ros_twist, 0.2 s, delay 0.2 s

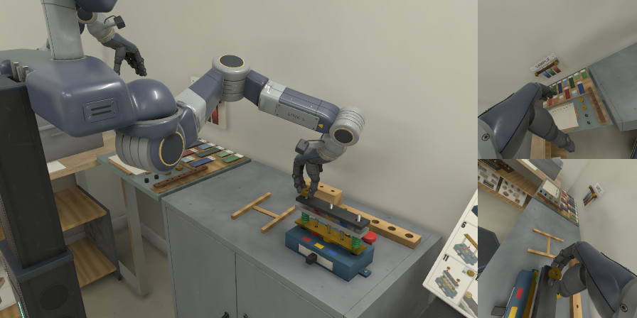R 481 -266 1063, 0 1 -100, 24 97 0, 20, tips 15 27 124, 24 61 126, 5 64 125, -10 43 56, -22 42 51. L 322 331 1303, 0 -1 -100, -97 -26 0, 96, tips 15 12 123, 21 -106 124, 4 -106 125, -13 -107 122, -28 -104 102. Base. Camera -253 -840 1555, 60 69 -40, 75 -67 -2

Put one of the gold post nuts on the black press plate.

right_twist: {linear: {x: 0.003, y: 0.006, z: 0.000}, angular: {x: -0.03, y: -0.01, z: -1.44}}
right_gripper: {position: 0.005}
right_thumb: {thumb_x: -0.005, thumb_y: 0.003, thumb_z: -0.001}
right_index: {index_x: 0.000, index_y: 0.000, index_z: 0.000}
right_middle: {middle_x: 0.000, middle_y: 0.000, middle_z: 0.000}
right_ring: {ring_x: 0.000, ring_y: 0.000, ring_z: 0.000}
right_little: {little_x: 0.000, little_y: 0.000, little_z: 0.000}
left_twist: {linear: {x: 0.000, y: 0.000, z: 0.000}, angular: {x: 0.00, y: 0.00, z: 0.00}}
left_gripper: {position: 0.096}
left_thumb: {thumb_x: 0.000, thumb_y: 0.000, thumb_z: 0.000}
left_index: {index_x: 0.000, index_y: 0.000, index_z: 0.000}
left_middle: {middle_x: 0.000, middle_y: 0.000, middle_z: 0.000}
left_ring: {ring_x: 0.000, ring_y: 0.000, ring_z: 0.000}
left_little: {little_x: 0.000, little_y: 0.000, little_z: 0.000}
cmd_vel: {linear: {x: 0.000, y: 0.000}, angular: {z: 0.00}}
